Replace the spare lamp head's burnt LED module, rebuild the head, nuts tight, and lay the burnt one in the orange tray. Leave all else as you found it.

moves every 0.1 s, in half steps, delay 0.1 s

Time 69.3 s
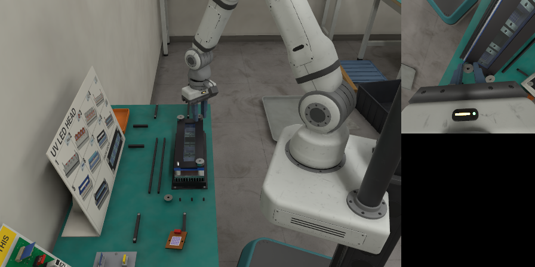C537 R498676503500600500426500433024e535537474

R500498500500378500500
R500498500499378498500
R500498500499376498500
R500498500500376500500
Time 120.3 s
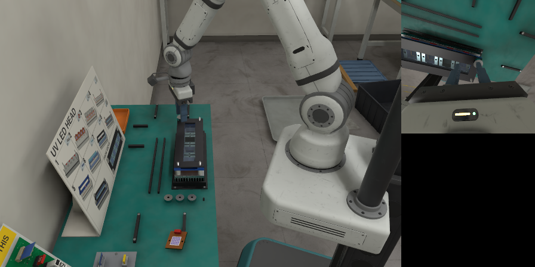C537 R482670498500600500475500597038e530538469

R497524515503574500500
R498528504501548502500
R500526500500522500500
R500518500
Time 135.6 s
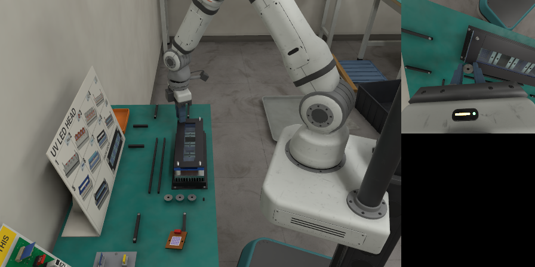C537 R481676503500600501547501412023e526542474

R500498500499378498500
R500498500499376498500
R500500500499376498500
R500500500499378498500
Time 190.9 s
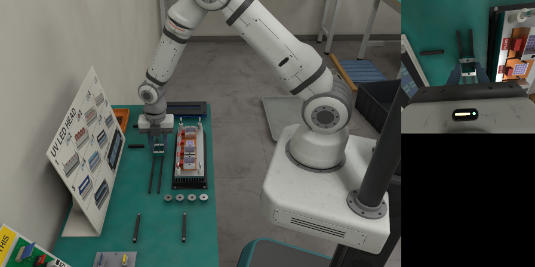C537 R463692481500600500600500501035e508554465

R502460499
R502436499
R508432501
R521448500
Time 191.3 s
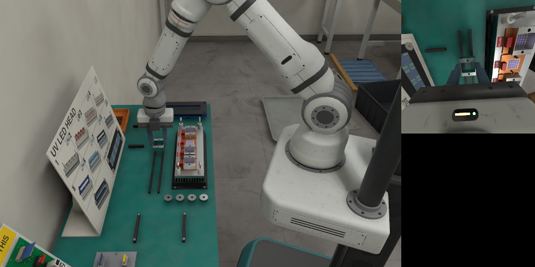C537 R463684481500600500600500501035e512549464

R543470500
R570488498
R588496498
R594498499
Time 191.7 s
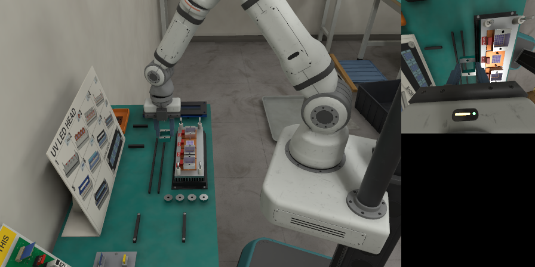C537 R472677481500600500600500501035e521542462

R580500497
R554500498
R528500499
R513500500
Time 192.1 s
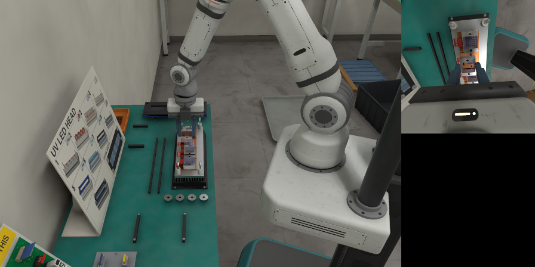C537 R488677481500600500600500501035e528537463

R503500500500502500500
R500500500
hold
hold
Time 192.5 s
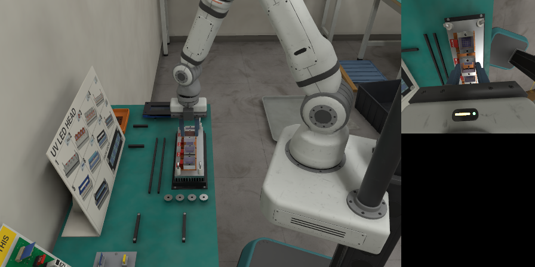C537 R490677481500600500600500500035e529536463

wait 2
R500510500
R500518500
R500520500
R500516500
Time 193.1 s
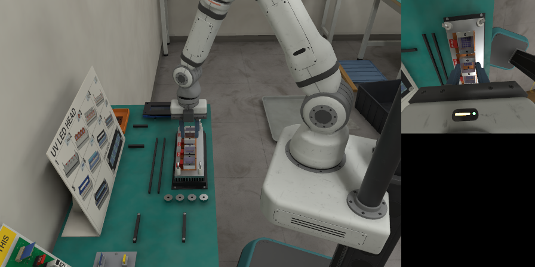C537 R490679481500600500600500500035e527537463

R500510500
R500504500
hold
hold
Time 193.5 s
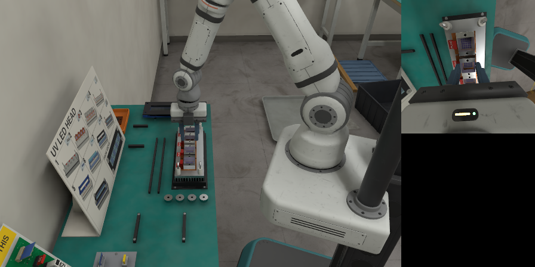C537 R490681481500600500600500500035e526539464

R500502500
R500506500
R500508500
R500508500
hold
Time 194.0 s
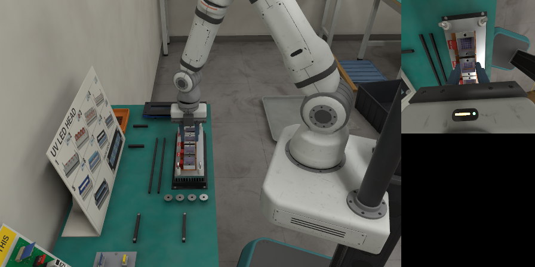C537 R490682481500600500600500500035e525539465

hold
R501500502500500500540
R501498502500500500540
R500498500500500500540
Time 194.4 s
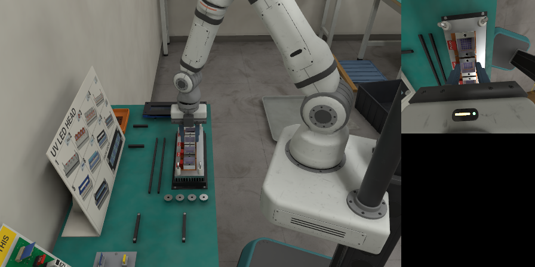C537 R490683481500600500600500500041e524540465

R500496500500500500540
R500488500500500500540
R500478500500500500538
R502464499
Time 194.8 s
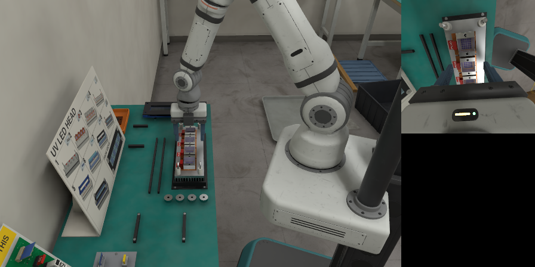C537 R490681481500600500600500500073e525539465

R502452499
R500458500
R500472503500502500500
R496488511500510500500
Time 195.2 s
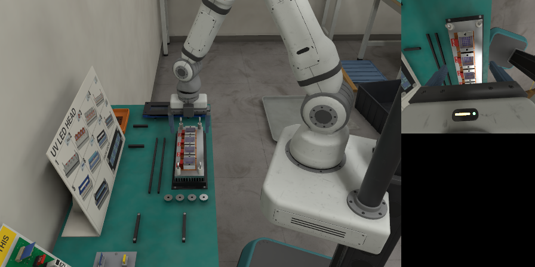C537 R490673481500600500600500500102e532534461

R492496525500520500500
R488498550500536500500
R481500577500554500500
R477500599500570500500
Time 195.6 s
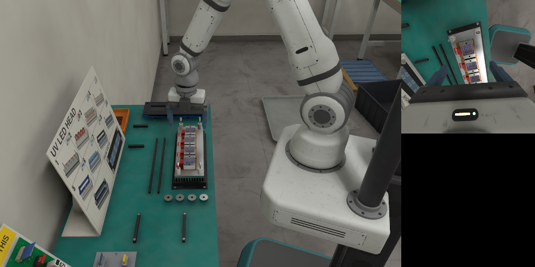C537 R488671489500600500598500480102e532535464

R472500614500582500500
R471500623502586499500
R471500625502586499500
R471500623501586502500
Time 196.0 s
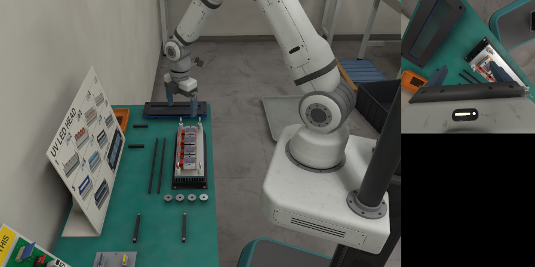C537 R481671513500600500570500428102e529541476

R470502618501584502500
R474512604503576500500
R478526588502564499500
R486548560500546500500
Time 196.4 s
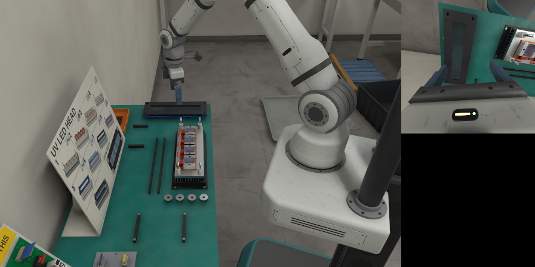C537 R475673537500600500518500402102e526551488

R492562536501528502500
R497556515501512502500
R498536504
R500516500
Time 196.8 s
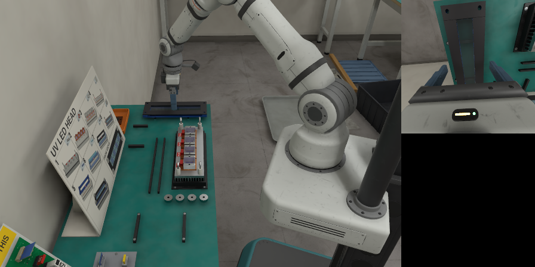C537 R473684544500600500500500400102e521561496

hold
hold
R502500499
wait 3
R500510500
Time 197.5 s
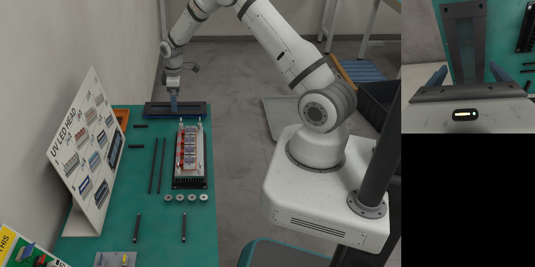C537 R473686544500600500500500400102e521562497

R500524500500502500500
R499536498
R499538498
R502534499
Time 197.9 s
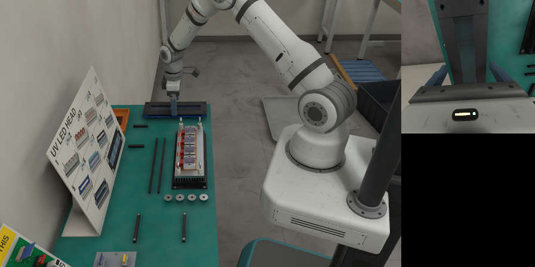C537 R473691544500600500499500400102e520565498

R501524502
R500512500
R500504500
hold
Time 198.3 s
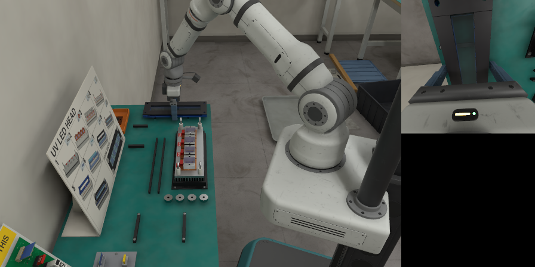C537 R473696544500600500500500400102e518569500

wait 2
R500500500500500500460
R500500500500500500460
R500498500500500500460
R500498500500500500460
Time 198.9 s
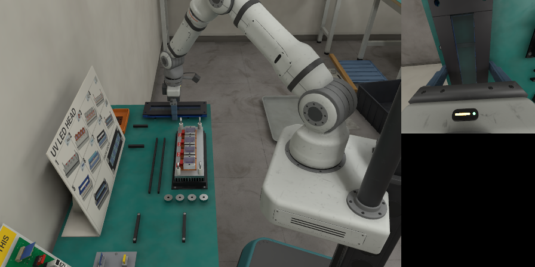C537 R473696544500600500500500400092e518569500

R500498500500500500490
R500498500500500500490
R500492500500500500490
R500480500
R500456500
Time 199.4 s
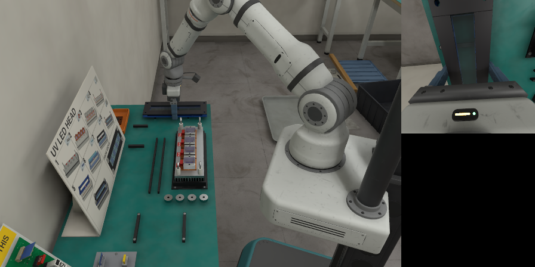C537 R473695544500600500500500400090e518569500

R500430500
R502410493500504500500
R506404479500512500500
R510420457500528500500
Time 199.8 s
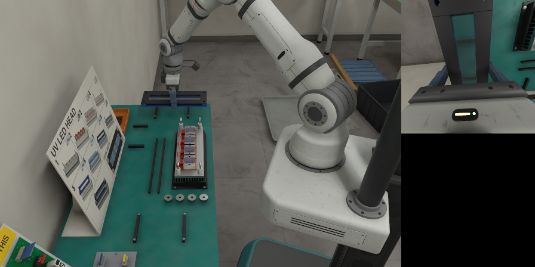C537 R474681543500600500497500400090e522561496

R515444429500546500500
R522470402500562500500
R526486380500576500500
R530494369500582500500
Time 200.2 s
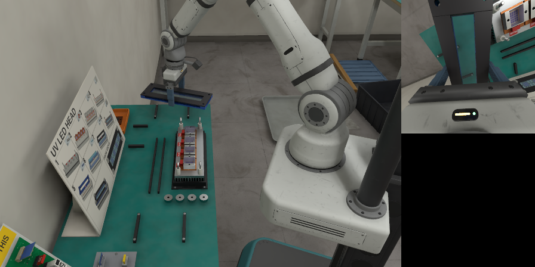C537 R477671529499600501467500406090e527548485

R530496366499584498500
R530496366499586498500
R530496366500586500500
R528498376498580501500
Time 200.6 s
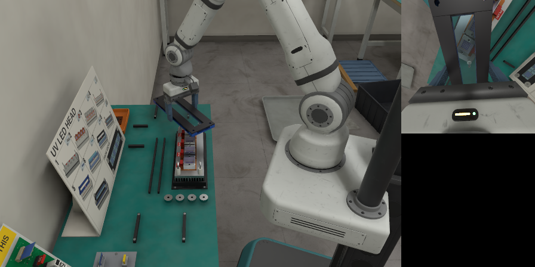C537 R484671498500600501414501450090e530538471

R525498391498570501500
R519500415497554500500
R513504444499536498500
R506504471500520500500
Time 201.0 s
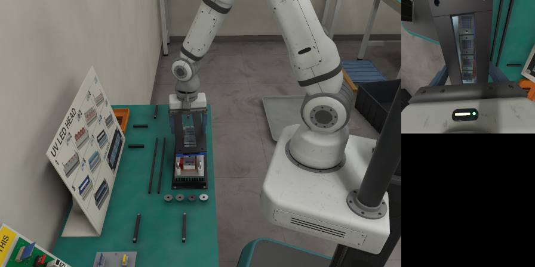C537 R489671477500600501400500494090e533533459

R501502489
hold
hold
hold
hold
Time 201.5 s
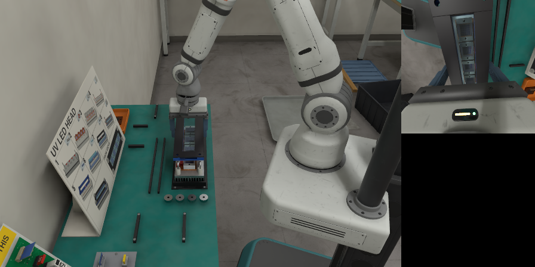C537 R490672475500600501400500500090e532533457

hold
R502498499
R502506499
R502514499
R501518502
R501514502
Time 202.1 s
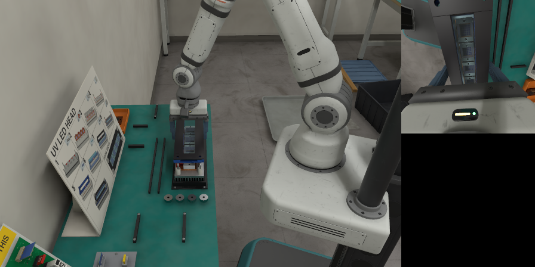C537 R490675474500600501400500500090e531534458

R500506500
hold
hold
hold
R500504500
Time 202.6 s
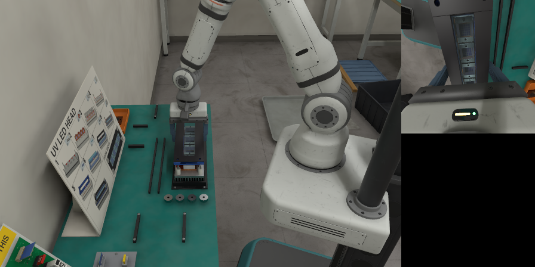C537 R490677475500600501400500500090e529535459

R502512499
R502518499
R500522500
R500518500
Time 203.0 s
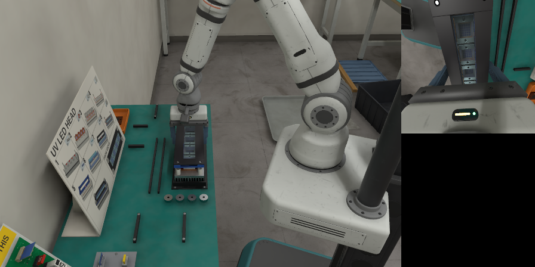C537 R490680474500600501400500500090e527537460

R500510500
hold
hold
R501498502500500500512
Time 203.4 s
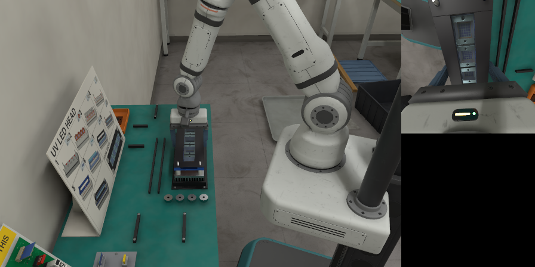C537 R490682474499600500400499500090e524539461

hold
hold
R500496500
R500490500
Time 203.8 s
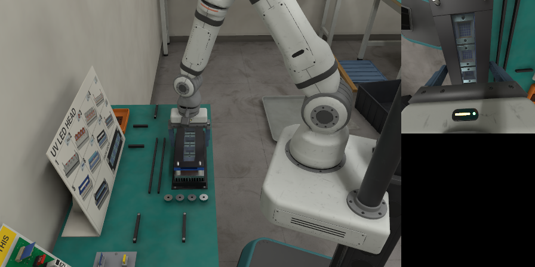C537 R490682475499600500400499500102e524538461

R502480499
R502464499
R500454500
R500460500
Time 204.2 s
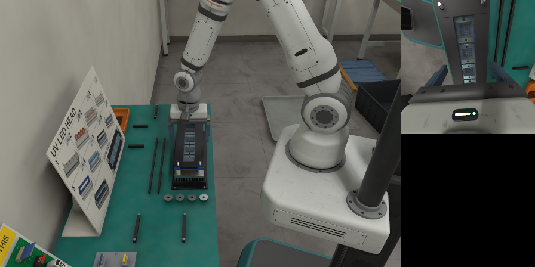C537 R490676475499600500400499500102e528536459

R500472497500498500500
R501486489499488498500
R505496475499474498500
R511500451500450500500
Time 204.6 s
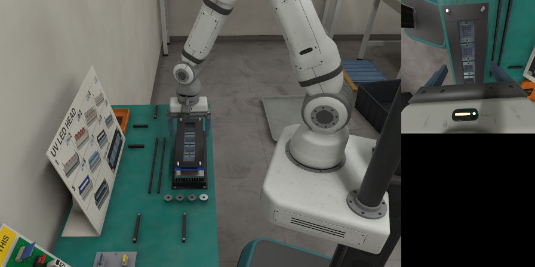C537 R490671473500600500400500494102e533532457

R515500426500428500500
R520500401500412500500
R523500385500402500500
R525498378500400500500
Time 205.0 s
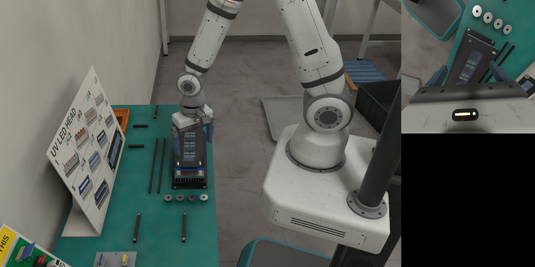C537 R493672459500600500413500450102e534531449

R526498380500400500500
R522500394499406498500
R518500411499416498500
R513500439497438500500
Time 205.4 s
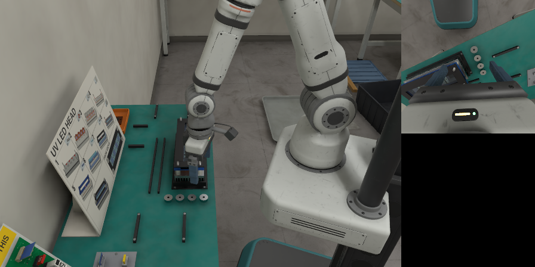C537 R499671433500600501475501403102e537529437

R510500462497462500500
R504500483499482498500
hold
R499500498
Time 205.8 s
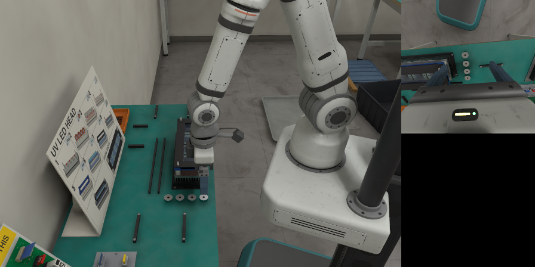C537 R501672426500600501501501400102e538528432

hold
hold
R500510503500500500460
R501522507500500500460
R501542510500500500460
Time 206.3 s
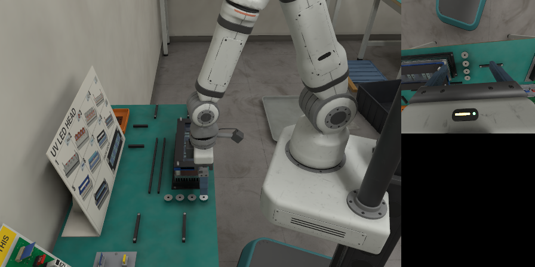C537 R501672426500600500501500400102e537529432

R500558513
R499574511500500500460
R499580508498500501460
R501570504500500503464
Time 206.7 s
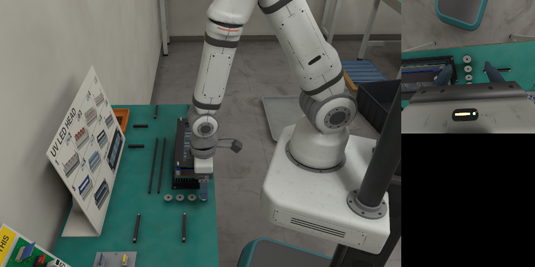C537 R501682428500600500501500400078e524536431

R501552502
R502532499500500500500
R500520500
hold
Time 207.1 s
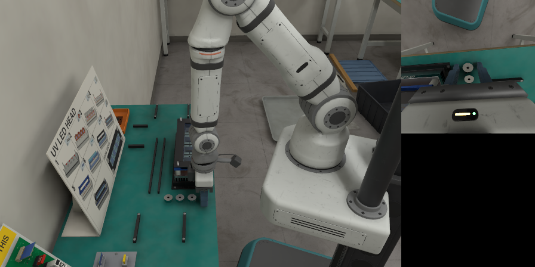C537 R501695428499600500501500400042e512545430

R500502500
R500500500
hold
hold
hold
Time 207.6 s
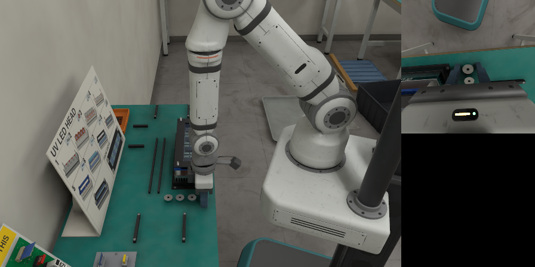C537 R501697428500600500500500400038e511546430

R500500500500500500462
hold
hold
R501498502
hold
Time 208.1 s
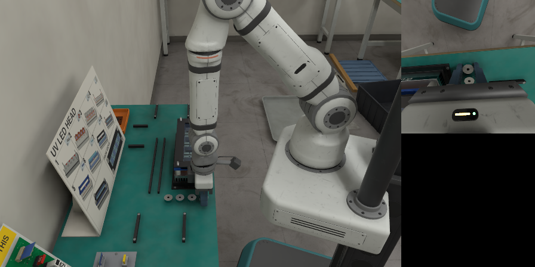C537 R501697429500600500500500400024e511546430

hold
R500494500
R500486500
R500468500
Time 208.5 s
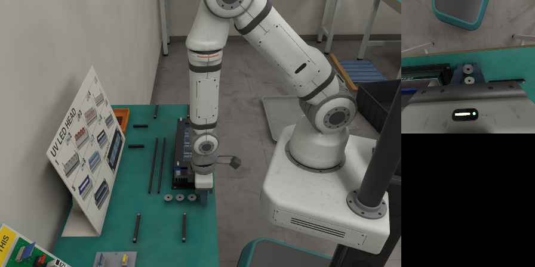C537 R501696429500600500501500400023e511546430

R500446500
R500424500500494500500
R501406502500482500500
R498402510500462500500
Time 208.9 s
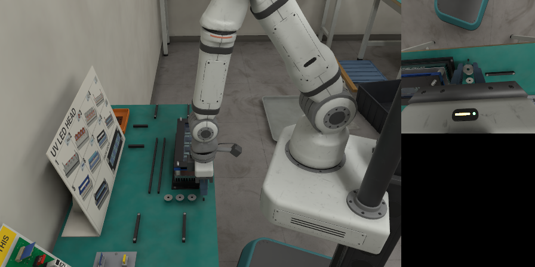C537 R501686429500600500502500400023e522537432

R494410524500438500500
R486432549499418498500
R480454581499406498500
R474476607500400500500
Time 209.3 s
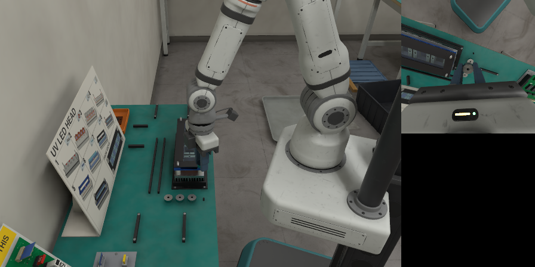C537 R499667436500600499550499413023e541527437

R469492624501400502500
R467500634503402500500
R465502641503400500500
R465502643503398500500
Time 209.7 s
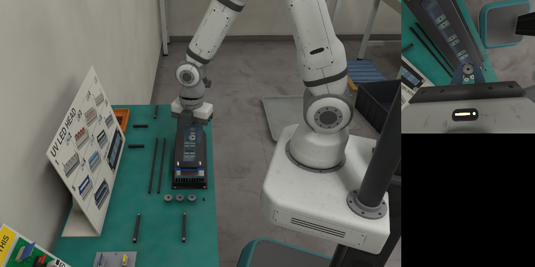C537 R493665458500600499592500460023e541527448

R465502643501396502500
R467504637501400502500
R469504624501408502500
R474502599503422500500
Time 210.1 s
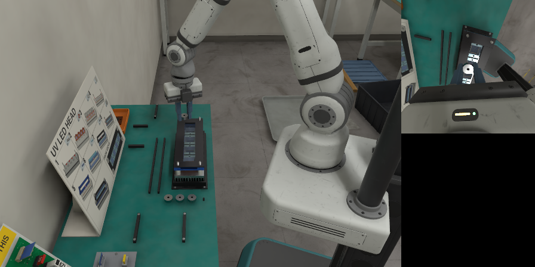C537 R485665491500600499592500540023e535532462

R484502567503446500500
R492502536500470500500
R497500515500488500500
R498500504
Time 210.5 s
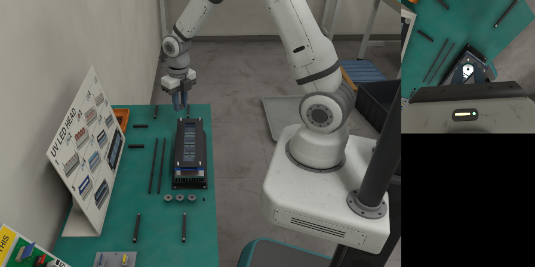C537 R482665503500600500574500568023e532537470

hold
hold
R500500500500498500500
hold
